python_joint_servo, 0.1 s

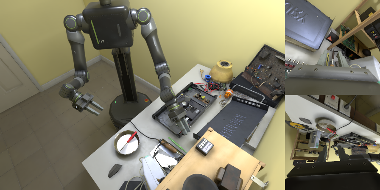R joints 26 4 91 54 -81 -65, 598 -50 191, 34 79 -51, -94 27 -19, 35. L joints 29 19 73 -13 -52 -103, 723 420 144, 75 40 -53, 66 -53 53, 35. Torso joints 743. Camera 1127 253 846, -70 -6 -72, 0 100 -9
right.servo_j([0.457, 0.066, 1.592, 0.948, -1.410, -1.132])
right.gripper.move(0.035)
left.servo_j([0.504, 0.336, 1.269, -0.233, -0.900, -1.803])
left.gripper.move(0.035)
torso.move(0.743)

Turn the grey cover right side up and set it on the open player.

left.servo_j([0.505, 0.359, 1.227, -0.346, -0.916, -2.099])
